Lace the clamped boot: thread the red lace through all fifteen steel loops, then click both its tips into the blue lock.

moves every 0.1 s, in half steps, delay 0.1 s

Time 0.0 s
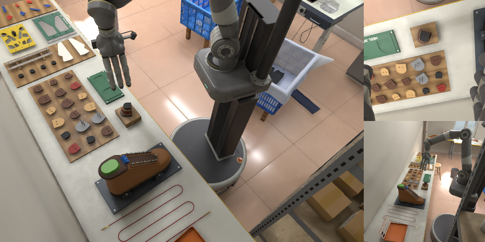C555 R440693448500600500537500407152t500408676i530590678m500590678r470590678e527587479

hold
Ri500503499r500503499
Ri500513494r500513494
Ri500520490r500520490
Ri500528483r500528483
Ri500522485r500522485
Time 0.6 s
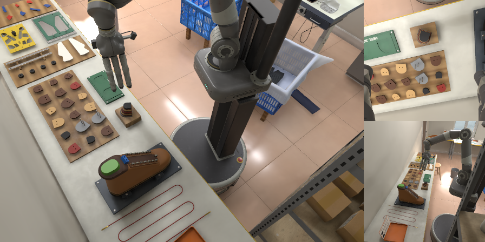C555 R440693448500600500537500407152t500408676i530606671m500590678r470606671e527587479

Ri500512491r500512491
Ri500506495r500506495
Ri500503497r500503497
Rt500501500m500499500
R508506490t500509500m500491500
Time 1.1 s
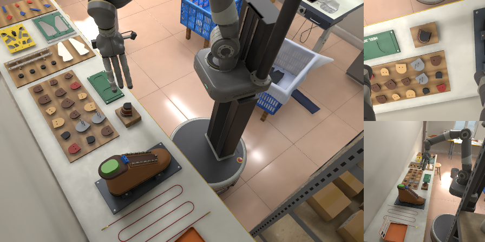C555 R440693448500600500537500407152t500407676i530623659m500590678r470623659e527587479

R520516475t500512500m500488500
R526520466t500511499m500489499
R528522462t500509499m500490499
R521516474t500508500m500489500
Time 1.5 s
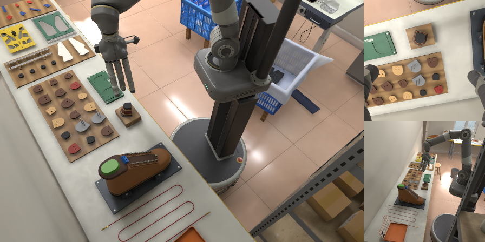C555 R443695445500600500537500407139t500417677i530621660m500580679r470621660e528586478

R509506489t500507500m500488500
Rt500507500m500488500
Rt500507500m500488500
Rt500507500m500488500
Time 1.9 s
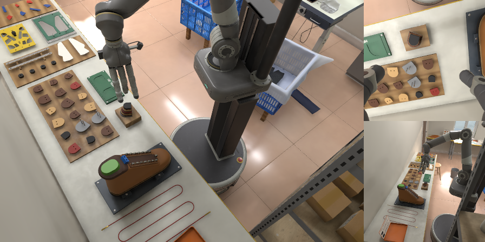C555 R447698440500600500537500407117t500426676i530621660m500566678r470621660e528586477

Rt500508500m500488500 B500500497
Rt500509500m500488498 B500500487
Rt500509499m500488492 B500500472
R498500504t500510499m500488487 B500500458
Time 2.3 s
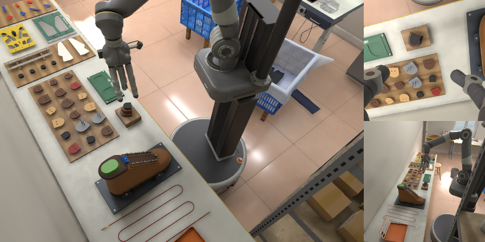C555 R446698442500600500535500406091t500435676i530621660m500550678r470621660e528586478

Rt500510500m500488485 B500500446
Rt500510500m500489490 B500500438
Rt500510497m500489495 B500500432
R501500502t500512490m500491498 B500500429
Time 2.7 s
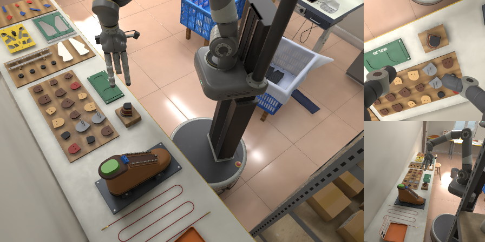C555 R440698462500600500520500402064t500446676i530621660m500533662r470621660e527586484

Rt500512486m500487499 B500500428
Rt500512485m500494499 B500500431
R500500500t500511490m500495500 B500500437
Rt500508495m500497500 B500500447
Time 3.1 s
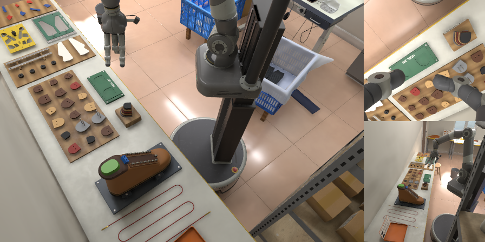C555 R438698487500600500501500400039t500460665i530621660m500522660r470621660e527586493

Rt500506499 B500500458
R501500497t500505500 B500500471
Rt500506501 B500500485
R499500496t500506500 B496500496
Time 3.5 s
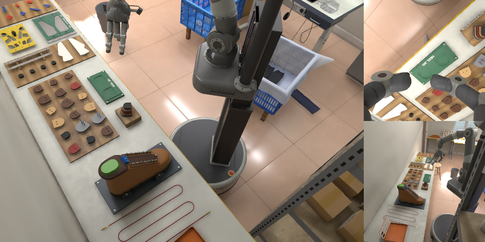C555 R439698507500600500486500401025t500470657i530621660m500518660r470621660e529586498

Rt500506500 B487500501
Rt500505500 B474500501
Rt500505500 B462500501
Rt500501499i500503497m500497499r500503497 B452500501
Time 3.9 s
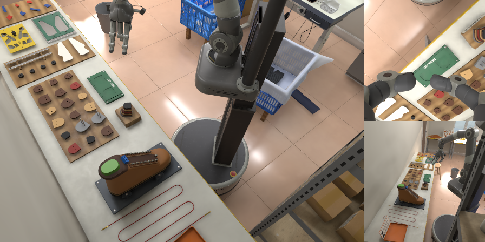C555 R445698507500600500484500401018t500477658i530621660m500518660r470621660e534586498

Rt500503498i500500499m500492497r500500499 B445500501
Rt500501499i500503497m500498499r500503497 B440500500
Rt500504499i500502498m500496498r500502498 B438500500
Rt500501501i500506494m500504502r500506494 B439500500
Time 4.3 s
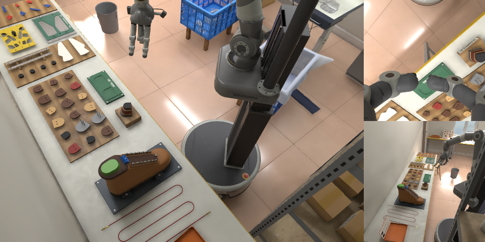C555 R465698504500600500485500401011t500479657i530619662m500514658r470619662e557586494

Rm500504502 B443500500
B450500500
B459500500
B469500500
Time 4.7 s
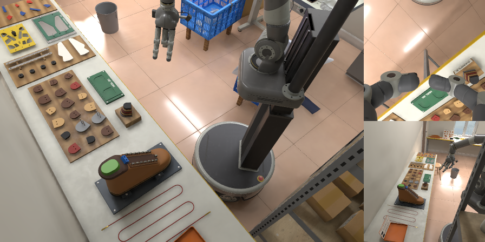C555 R494698499500600500485500401013t500481658i530619662m500517660r470619662e582586490

B481500500
B494500502
B500500512
B501500527
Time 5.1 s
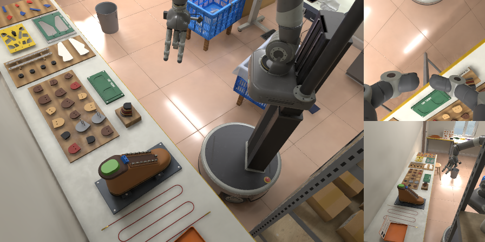C555 R503697497499600500485500401013t500481658i530619662m500517660r470619662e591586488

B500500544
R502498496 B500500556
R499500496 B500500564
B500500566
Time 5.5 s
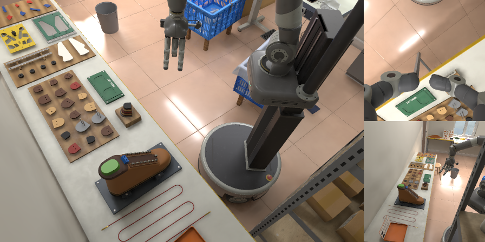C555 R501698485500600500494500400013t500481658i530619662m500517660r470619662e590586484

B500500564
B500500557
B500500546
R499500503 B500500531
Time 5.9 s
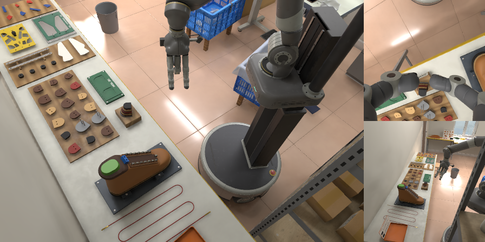C555 R502698456500600500516500401013t500481658i530619662m500517660r470619662e589586476

B500500514
R499500506
R498500504
hold
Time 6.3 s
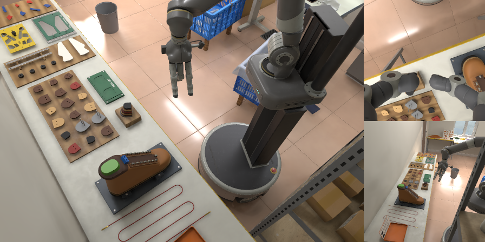C555 R503698449500600500522500402013t500481658i530619662m500517660r470619662e590586473

hold
R509500470500498500500
R520502439500494500500
R526504416500492500500
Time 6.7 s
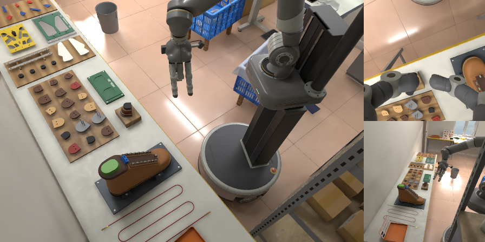C555 R504698447500600500522500403013t500481658i530619662m500517660r470619662e590586473

R528504405497492499500
R531504398497492499500
R532504393497490499500
R533504387497490499500
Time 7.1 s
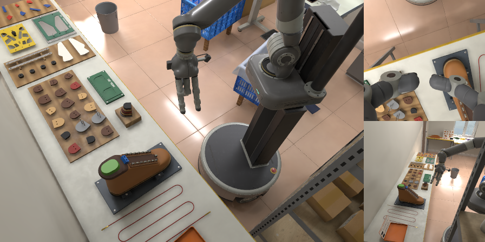C555 R510699427500600499528499404013t500481658i530619662m500517660r470619662e589587469

R532504388497490499500
R533504390497490499500
R534504391497490499500
R533504390497490499500
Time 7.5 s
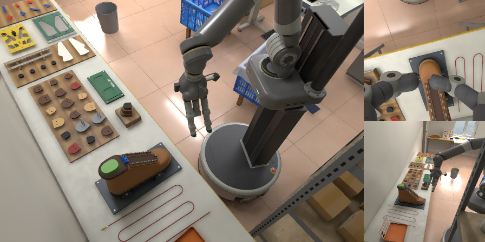C555 R518700402501600498535498406013t500481658i530619662m500517660r470619662e584589463

R533504390496492498500
R534504389496490498500
R534504389497490499500
R533506390497490499500
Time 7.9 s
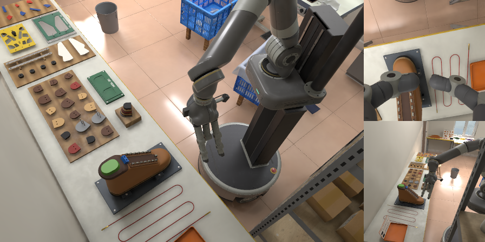C555 R525701378502600497542496409013t500481658i530619662m500517660r470619662e576593454

R533506390497490499500
R534504391497490499500
R534504391496490501500
R532504395496492501500
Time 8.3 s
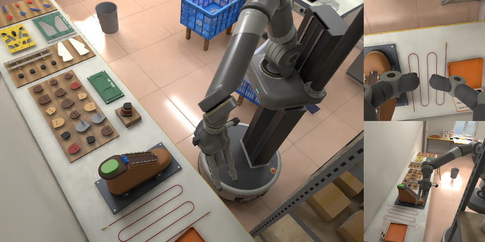C555 R533702353503600497549495413013t500481658i530619662m500517660r470619662e570601441

R529504402497492499500
R525504414497492499500
R520502432496494501500
R512500463
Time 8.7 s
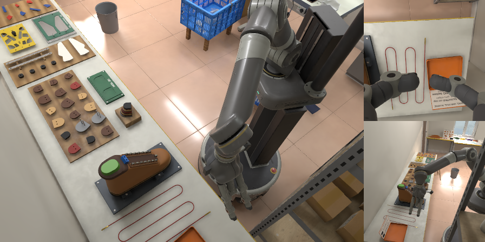C555 R540703331504600496554494416013t500481658i530619662m500517660r470619662e567611426

R503500491
hold
hold
hold
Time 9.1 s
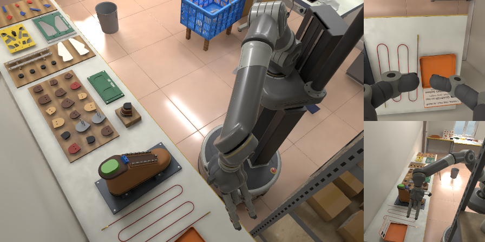C555 R541703326504600494555493417013t500481658i530619662m500517660r470619662e568613422

R502510499
R499536496501498497500
R500570488e493526476
R500604486501498497500e496534464
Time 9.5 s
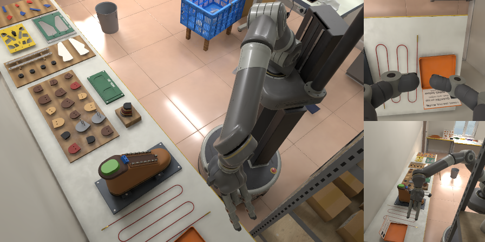C555 R541706326504600494555493417013t500481658i530619662m500517660r470619662e567614422

R504628488499498498500e497540459
R503644493499500498500e499546455
R500650500e501550454
R500646507e505548456
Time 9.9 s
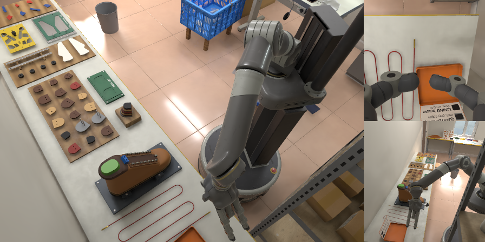C555 R542729323506600495556492418013t500481658i530619662m500517660r470619662e566623412

R499630513498502504500e508544461
R498602516e508536468
R497572514498500504500e506524480
R497540509498500504500
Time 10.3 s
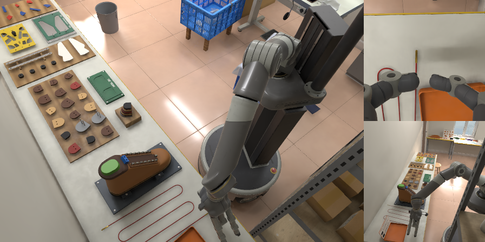C555 R542759325506600495555493417013t500481658i530619662m500517660r470619662e567634403

hold
R498500501
hold
R500500500
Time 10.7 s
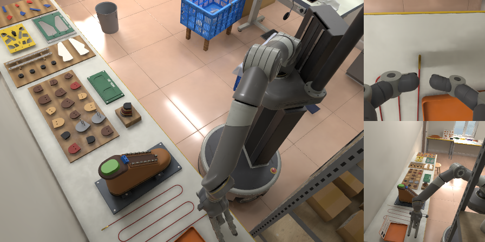C555 R541767326504600494555493417013t500481658i530619662m500517660r470619662e567636402

R500504500t500501500
R494516499t500503499i500505496m500496498r500505496
R489530498t500501500i500506495m500499500r500506495
R487536499t500503499i500504496m500495498r500504496
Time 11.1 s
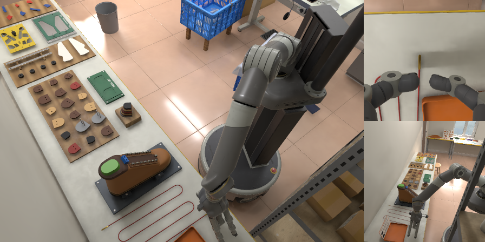C555 R541767326504600494555493417013t500481658i530619662m500517660r470619662e567637401

R490534499t500505498i500498502m500492497r500498502
R492526498t500499500i500502498m500500501r500502498
R496522501t500499501
R497516499
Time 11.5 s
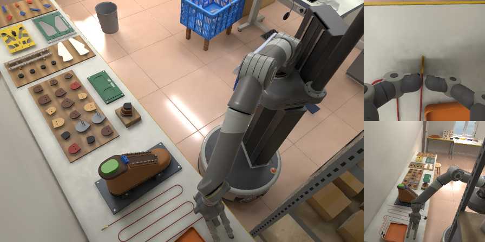C555 R539776326504600494555493417003t500485656i530622660m500511658r470622660e565643400

R500514500
R500512500
R500512500
hold
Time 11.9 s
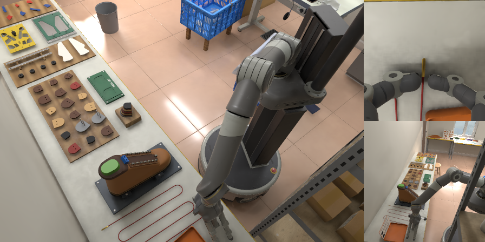C555 R538779326504600494555493417008t500483657i530625657m500515660r470625657e564645399

hold
Rt500504501m500495500
hold
Rt500504501m500495500
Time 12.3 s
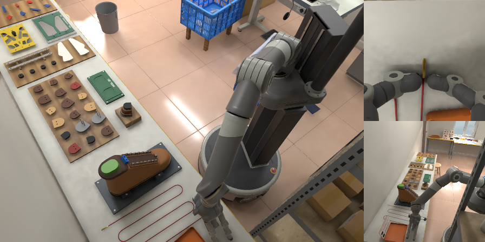C555 R538779326504600494555493417005t500485657i530625657m500513660r470625657e564646399

Rt500504501m500495500
hold
Rt500503501
Rt500500499i500498501m500497498r500498501
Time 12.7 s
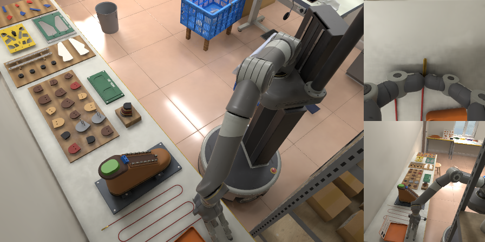C555 R538779326504600494555493417000t500488658i530625657m500509661r470625657e564646399

Rt500500499i500493506m500496497r500493506
Ri500493506r500493506
Rt500502499i500492506m500495498r500492506
R501500502i500492506r500492506
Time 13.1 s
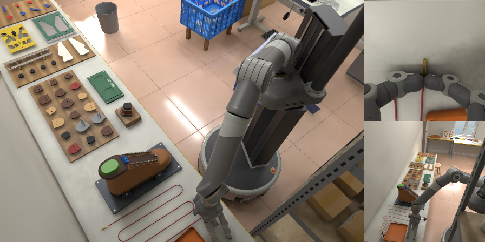C555 R538780326504600494555493417000t500488657i530619662m500508660r470619662e564646399

R501492502500498500500i500492506r500492506
R501478502499494503500i500492505r500492505
R501456504497482509500i500494504r500494504
R496438512495466515500i500496502r500496502
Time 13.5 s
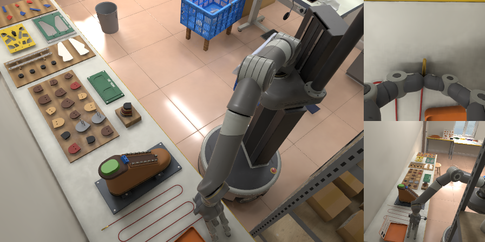C555 R538776326502600494559493419000t500488658i530609669m500508660r470609669e565644399

R485424532496452519500i500498501r500498501
R474416551496444527500
R466410568497438531500
R464408579498434533500
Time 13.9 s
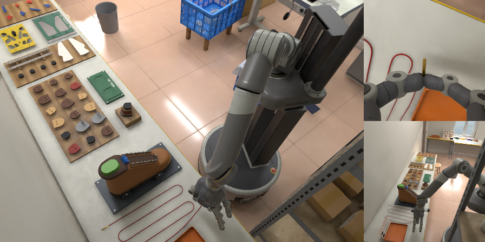C555 R534759334488599488585504448000t500488658i530606670m500508660r470606670e568626408

R460412584500434533500
R456418586501436535500
R453426589504436536500
R452438591508440538500
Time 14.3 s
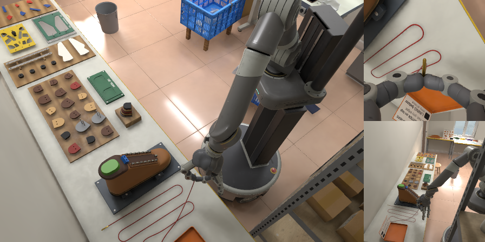C555 R525742350473594478596525489000t500488658i530606671m500508660r470606671e575606426

R455456585510452534500
R462470570509460528500
R464476562508464526500
R469488551506474520500
